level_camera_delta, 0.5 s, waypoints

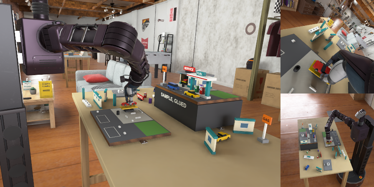R -45 278 924, 1 100 0, -40 1 92, 14, tips 13 21 104, 13 57 105, 5 38 53, -8 35 47, -18 35 43. Base. Camera 1187, 1 25 97, 100 -3 0

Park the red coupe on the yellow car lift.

R500510502500500500486t501518495i502482494m500500500r500499501l501499501
